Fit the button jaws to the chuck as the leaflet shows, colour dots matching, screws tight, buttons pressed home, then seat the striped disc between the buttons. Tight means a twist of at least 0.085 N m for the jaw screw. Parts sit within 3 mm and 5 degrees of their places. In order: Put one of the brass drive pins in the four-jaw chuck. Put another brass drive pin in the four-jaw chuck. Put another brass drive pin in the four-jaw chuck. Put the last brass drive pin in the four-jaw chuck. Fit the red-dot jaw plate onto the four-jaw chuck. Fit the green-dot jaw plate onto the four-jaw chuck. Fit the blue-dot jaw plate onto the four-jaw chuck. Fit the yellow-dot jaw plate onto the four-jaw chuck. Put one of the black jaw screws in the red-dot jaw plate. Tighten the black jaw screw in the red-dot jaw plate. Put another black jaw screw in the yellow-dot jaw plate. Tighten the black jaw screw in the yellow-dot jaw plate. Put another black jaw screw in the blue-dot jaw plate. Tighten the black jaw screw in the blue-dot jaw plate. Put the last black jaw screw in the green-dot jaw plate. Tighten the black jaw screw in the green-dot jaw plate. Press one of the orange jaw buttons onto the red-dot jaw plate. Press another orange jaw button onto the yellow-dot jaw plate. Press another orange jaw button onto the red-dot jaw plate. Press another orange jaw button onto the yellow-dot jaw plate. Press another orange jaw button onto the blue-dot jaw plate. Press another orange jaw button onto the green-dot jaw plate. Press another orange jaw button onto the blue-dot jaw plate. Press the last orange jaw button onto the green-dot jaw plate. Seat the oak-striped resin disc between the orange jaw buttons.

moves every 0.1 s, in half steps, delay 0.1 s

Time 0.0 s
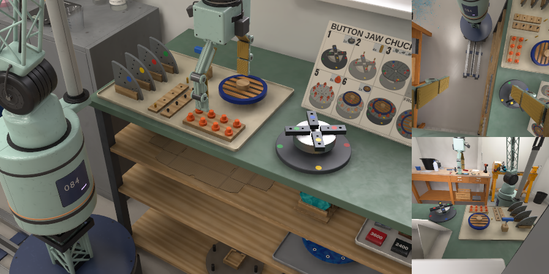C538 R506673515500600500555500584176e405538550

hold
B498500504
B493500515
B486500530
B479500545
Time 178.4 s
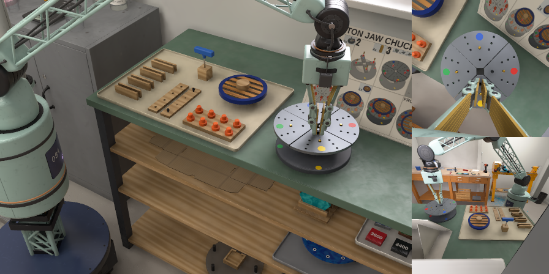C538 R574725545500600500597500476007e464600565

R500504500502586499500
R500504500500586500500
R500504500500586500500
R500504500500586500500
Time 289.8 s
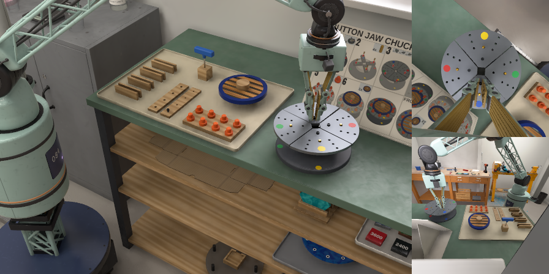C538 R574726564500600499401500514007e465598575

R500498500500586500500
R500498500498588501500
R499498498498586501500
R499498498502586499500
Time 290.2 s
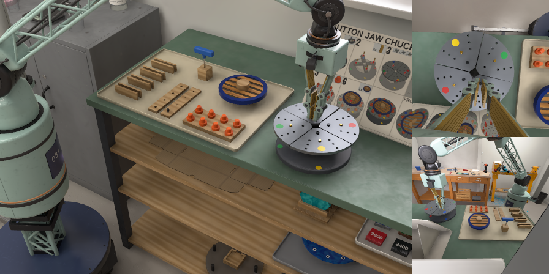C538 R574726564500600500428500570007e465599575

R500498500500586500500
R500498500500588500500
R500498500501586502500
R500498500500584500500
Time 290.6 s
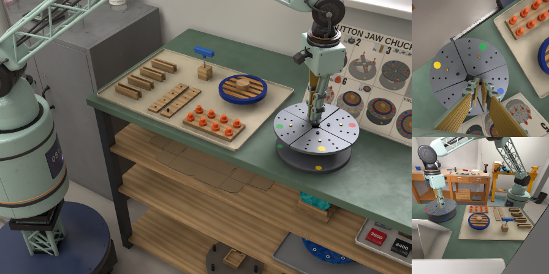C538 R574726564500600500482500598008e465599575

R500498500500560500500
hold
hold
hold
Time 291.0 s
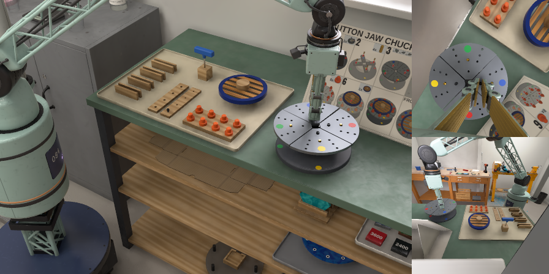C538 R574726564500600500515500599008e465599575

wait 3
R498496501
hold
R498496501500502500500
hold
R498496501500504500500
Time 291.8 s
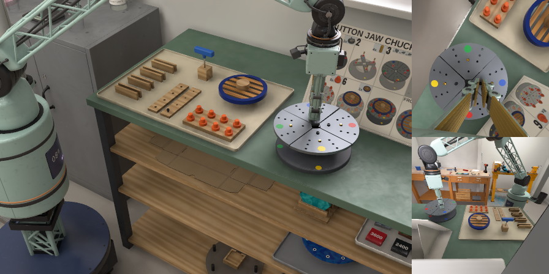C538 R574726564500600500516500599008e465598575

R500496500500524500500
R500496500500552500500
R500498500500570500500
R498498501500572500500
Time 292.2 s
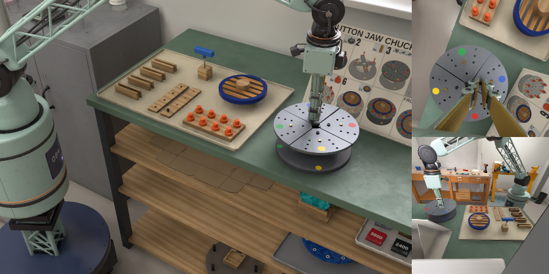C538 R574726564500600500538500592008e465598575

R500498500500548500500
R500498500502520499500
hold
hold
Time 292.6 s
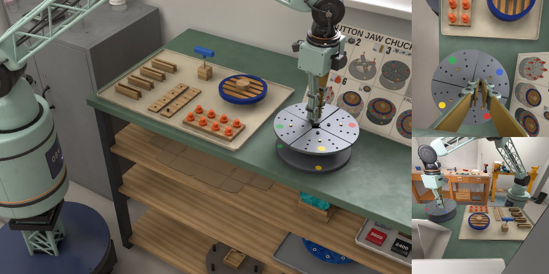C538 R574725564500600500563500578008e465598575

R500498500498500501512
hold
hold
hold
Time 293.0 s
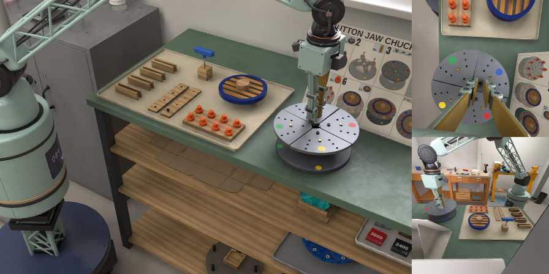C538 R574725564500600500563500578021e465598575

R501494502
R498474501
R489458504500496500500
R472452510500490500500
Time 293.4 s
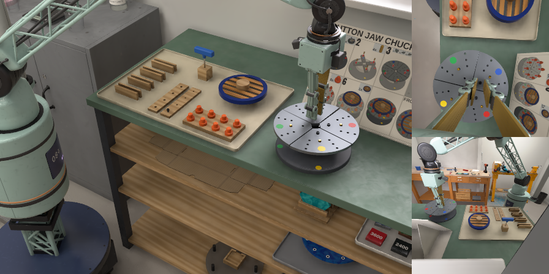C538 R574722564500600500563500578021e464598575

R448464520500482500500
R422484531500474500500
R403502538500466500500
R395512540501464502500
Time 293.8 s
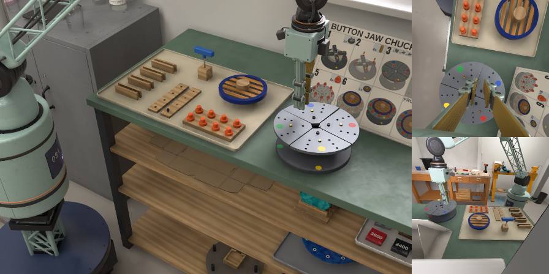C538 R562717568501600500551500586021e455586577

R393512539501462504500
R393514539501462504500
R394516541501464504500
R394514541501464504500
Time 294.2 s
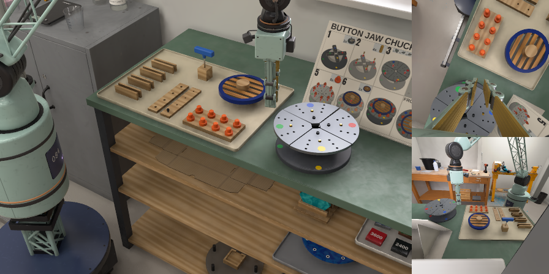C538 R540720576502600500526500597021e441572581

R394514541499462504500
R393514539500462506500
R394514541502464506500
R395514540502464506500
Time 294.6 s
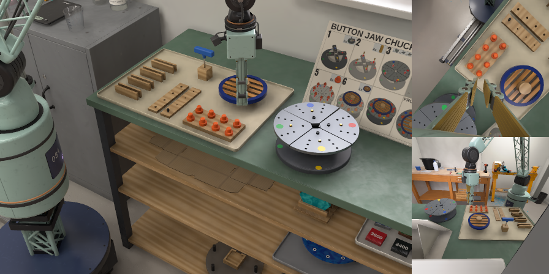C538 R518723584502600500499500600021e428562586

R393514539501464504500
R394516541501462504500
R394514541501462504500
R394516541500462506500
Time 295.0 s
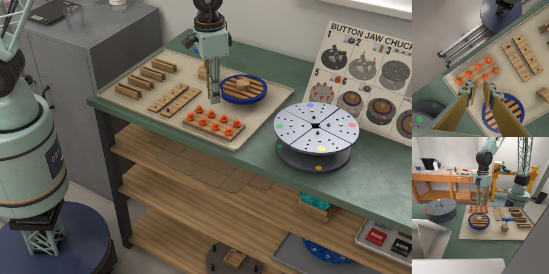C538 R496726592502600500473501596021e417554589

R393516539500464506500
R395516538501464504500
R397518540501464504500
R405522537501466504500
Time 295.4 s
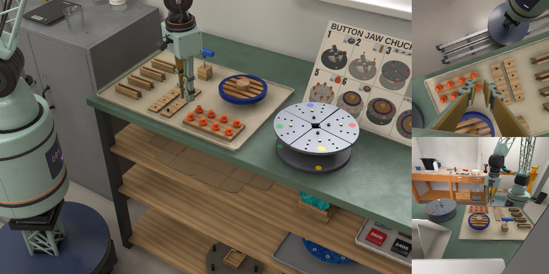C538 R474729600502600500449501586021e406549594

R422536531502472506500
R447550518502482506500
R474560509502490506500
R492550503
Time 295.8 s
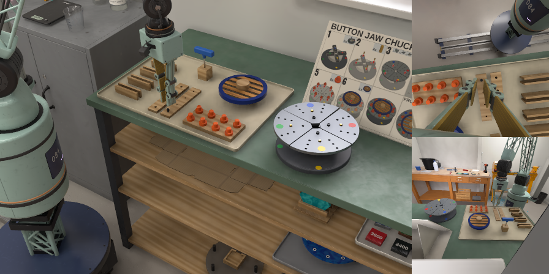C538 R459738605501600500434501575021e404547597

R498532501
R500514500
hold
hold
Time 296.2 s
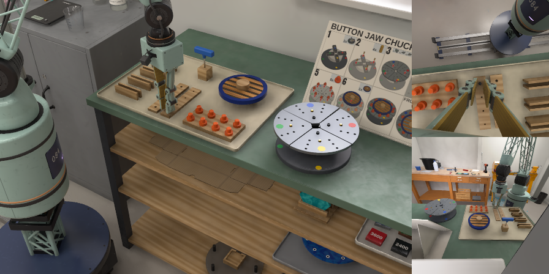C538 R459744605499600500434499575021e411551598

hold
R503502501
hold
R503502501
hold
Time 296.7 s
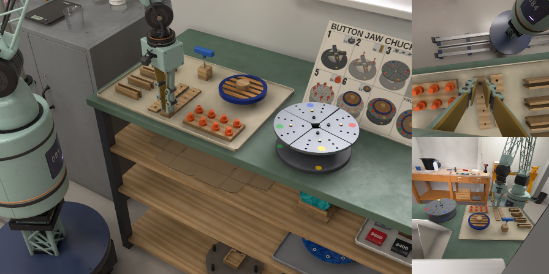C538 R459744606499600500434499575021e412552598

hold
hold
R500500500500500500479
hold
hold
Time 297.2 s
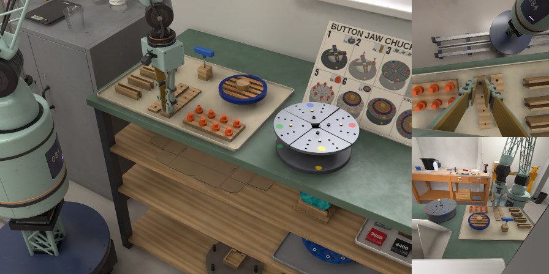C538 R459744606499600500434499575014e412552598

hold
R500498500
R500482500
R502460499
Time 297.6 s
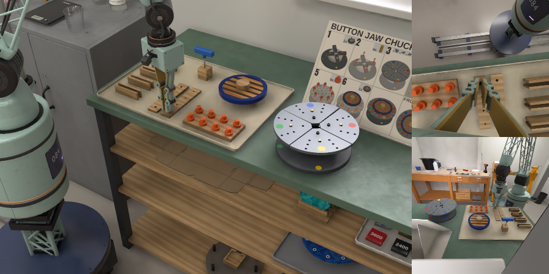C538 R459744606499600500434499575008e412552598

R514440493500498500500
R530434483500494500500
R555444470500490500500
R579460460500486500500
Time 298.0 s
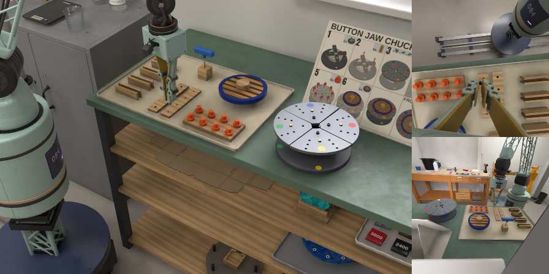C538 R463732603500600501432500573008e403547596

R596476452498484501500
R599480451498482501500
R599478451497482499500
R599478451497484497500
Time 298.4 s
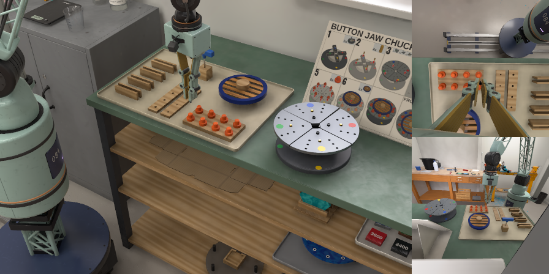C538 R482725594498600501424498564008e408549591

R599480451499484496500
R601480448499482496500
R601480448499482496500
R599480451497482497500
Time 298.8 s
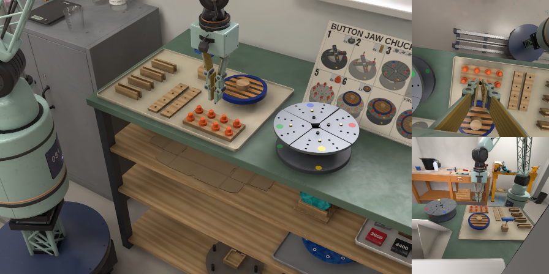C538 R502721585498600502416498555008e417554586

R599480451497482497500
R599480451497482497500
R599480449499484496500
R601480450499484496500
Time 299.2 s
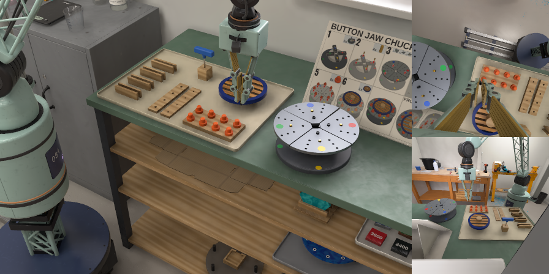C538 R522716575498600501410498544008e427561582

R601480448499482496500
R599480451499482496500
R599480451498482494500
R598482452498484494500
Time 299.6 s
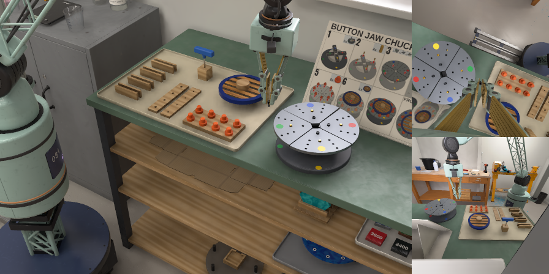C538 R543711565498600501405498532008e439571576

R594486453499484496500
R583496459499486496500
R564518470499488496500
R542538479499492496500
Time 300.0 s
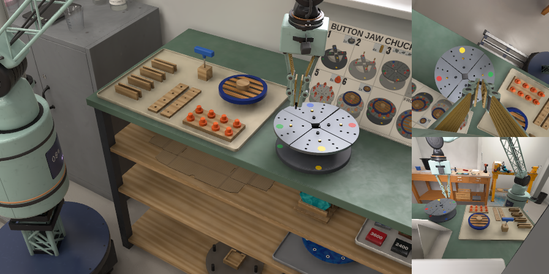C538 R561708557498600501402498522008e451582572

R522544490
R507536496
R502520499
R500508500
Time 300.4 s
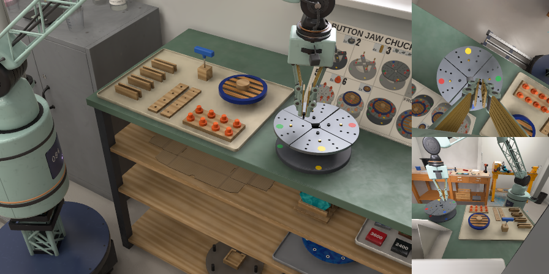C538 R565716555499600500402499519008e456588570

hold
hold
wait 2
R500502500
hold
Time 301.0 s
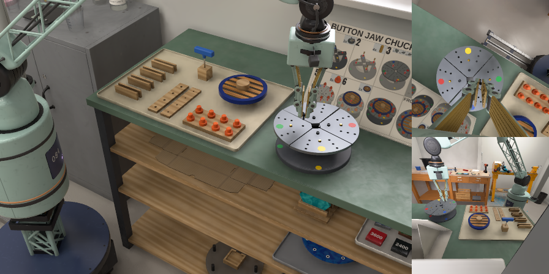C538 R565716555500600500402500519008e456588570

hold
hold
R499516498
R499532498
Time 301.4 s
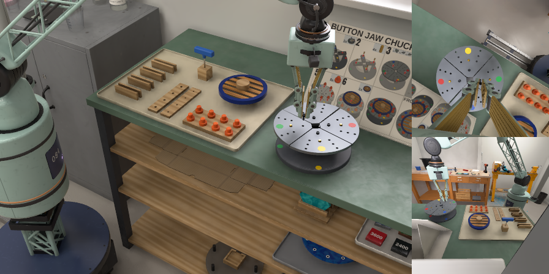C538 R565716555500600500402500519008e456588570

R502538499
R500528500
R500520500
R500516500
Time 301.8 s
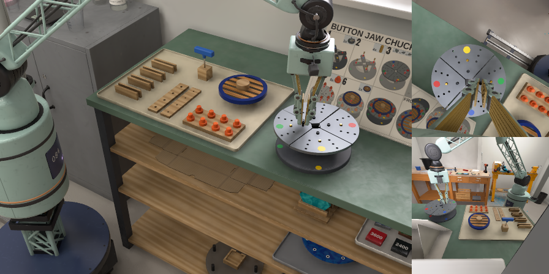C538 R565723555499600500402499519008e458591570

R500510500
hold
hold
R500504500500534500500
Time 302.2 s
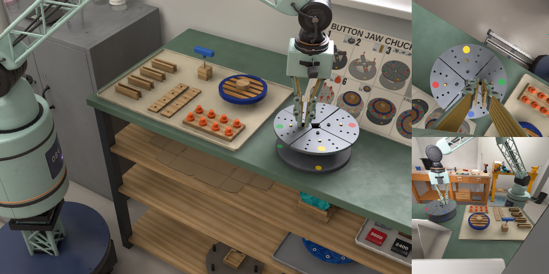C538 R565724554500600500402500519007e458591570

R500504500500568500500
R500504500500586500500
R500504500500588500500
R500504500500588500500
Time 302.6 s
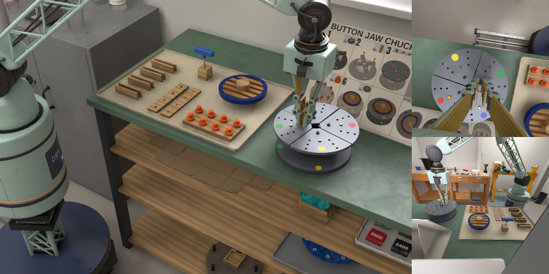C538 R565724554500600500421500561007e458591570

R500504500500588500500
R500504500500588500500
R500504500500588500500
R500504500500586500500
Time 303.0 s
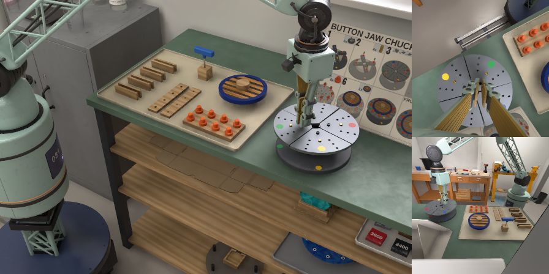C538 R565724554500600500472500596007e458591570

R500504500502586499500
R500504500502588499500
R500504500500588500500
R500504500501588502500
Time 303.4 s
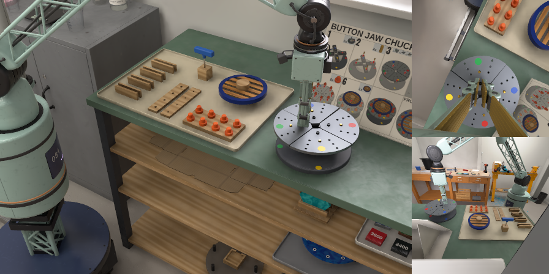C538 R565724554501600500532500595007e458591570

R500504500501588502500
R499504498502588499500
R499504498500588500500
R499504498500588500500
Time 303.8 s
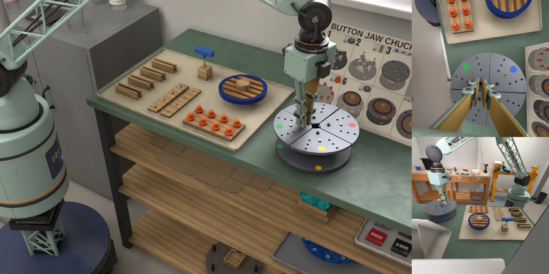C538 R565724554500600500582500558007e458591570

R500504500500586500500
R500504500500588500500
R500504500500588500500
R499504498500588500500
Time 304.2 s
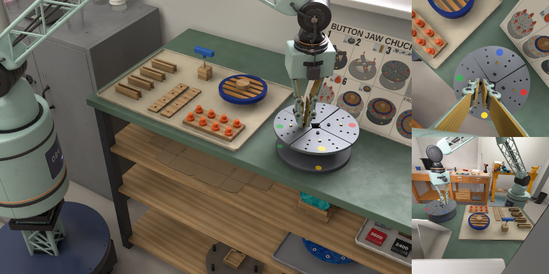C538 R565725554500600500600500499007e458591570

R500504500500588500500
R500504500500588500500
R498504501500588500500
R498504501502588499500
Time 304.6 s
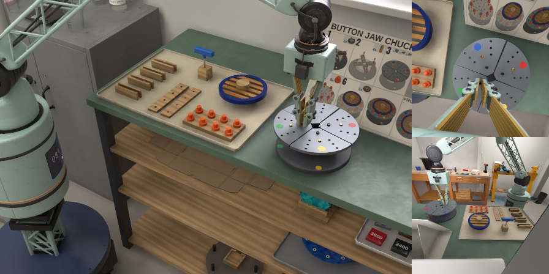C538 R565725554500600500581500441007e458591570

R500504500502588499500
R500504500501586502500
R500504500501586502500
R498504501500572500500
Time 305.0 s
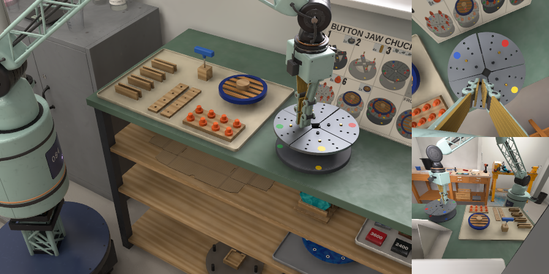C538 R565725554500600500532500405007e458591570

R498504501500540500500
R500504500500512500500
hold
hold
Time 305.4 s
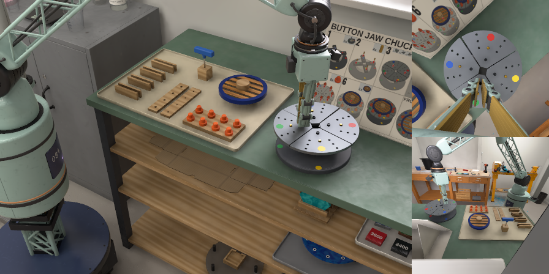C538 R565725554500600500507500400007e458591570

R500500500
hold
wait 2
R500500500500500500510
R500500500500500500508
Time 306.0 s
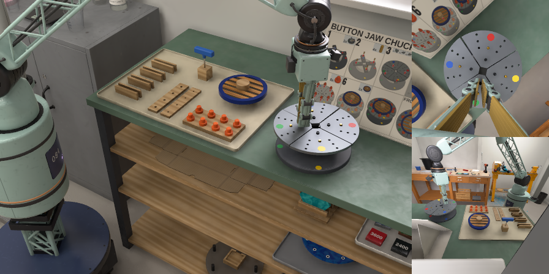C538 R565725554500600500507500400007e458591570

hold
hold
R500500500500490500500
R500500500500460500500
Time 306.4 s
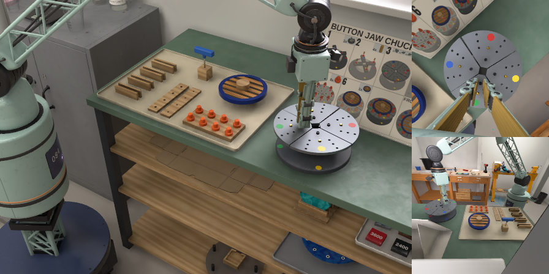C538 R565725554500600500507500400016e458591570

R500502500500430500500
R500502500500414500500
R500502500500412500500
R500500500500412500500
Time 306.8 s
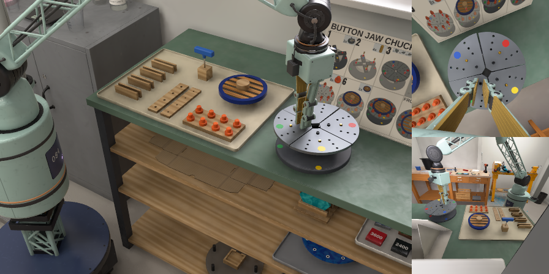C538 R565725554500600500547500412016e458591569

R500498500500414500500
R500498500500414500500
R500500500500414500500
R502500499500412500500
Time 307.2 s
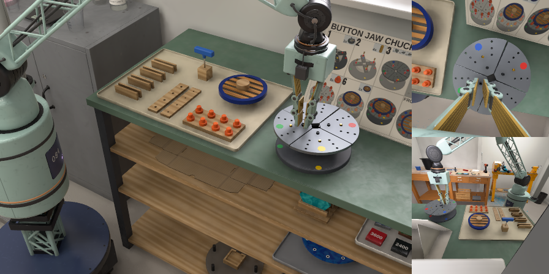C538 R565725554500600500590500456016e458591569

R502500499500412500500
R500500500500414500500
R500500500500414500500
R500500500500414500500
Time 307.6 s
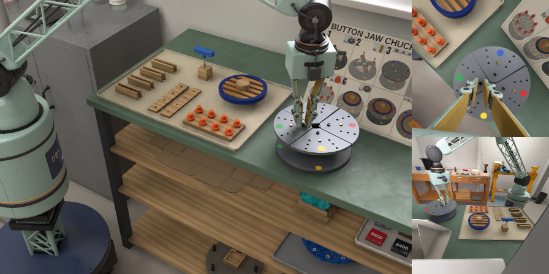C538 R565725554500600500599500517016e459591569

R500500500500412500500
R500500500500414500500
R500500500500414500500
R500500500500414500500
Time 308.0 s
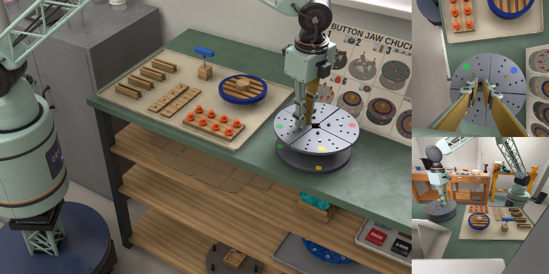C538 R565725554500600500570500572016e459591569

R500500500500412500500
R500500500500414500500
R500500500500414500500
R500500500500414500500
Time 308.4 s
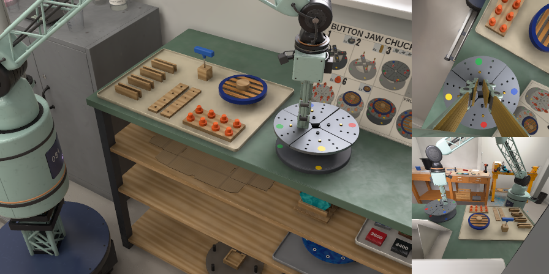C538 R565725554500600500515500599016e459591570

R500500500500414500500
R500500500500414500500
R500500500500412500500
R500500500500414500500
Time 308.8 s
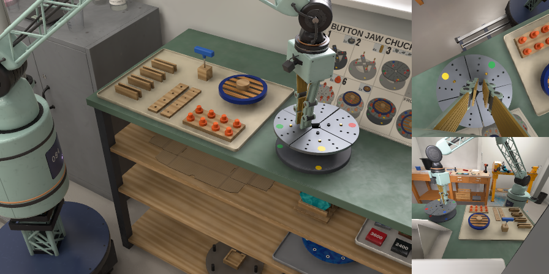C538 R565725554500600500455500589016e459591570

R500500500500414500500
R500500500502412499500
R500500500502414499500
R500500500500414500500
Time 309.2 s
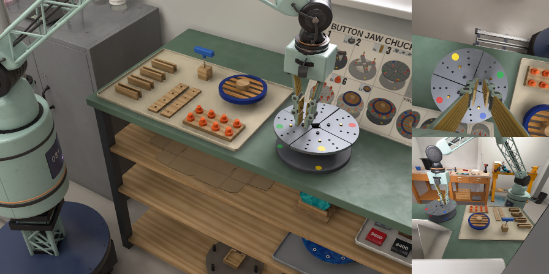C538 R565725554500600500411500546016e459591570

R500500500499414498500
R500500500499412498500
R499500498500412500500
R501500502500414500500
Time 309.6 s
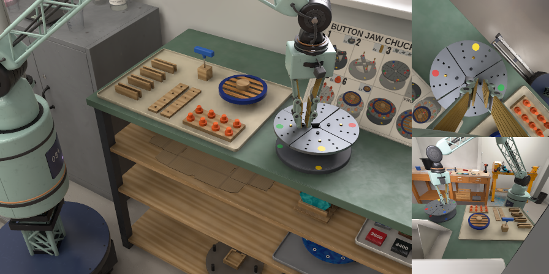C538 R565725554500600500401500485016e458591570

R500500500500414500500
R500498500500414500500
R500500500500414500500
R500502500500414500500
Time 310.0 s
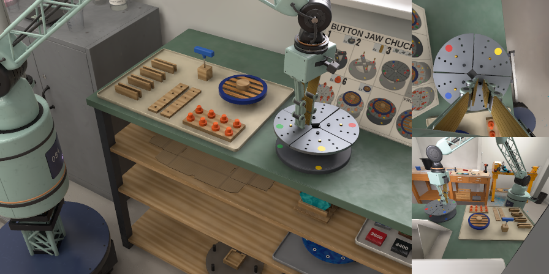C538 R565725554500600500429500430016e458591570

R500500500500438500500
R500500500500472500500
hold
hold
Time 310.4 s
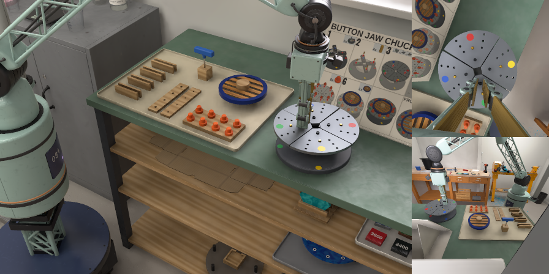C538 R565725554500600500465500406016e459591570

R500500500500500500484
hold
hold
hold
hold
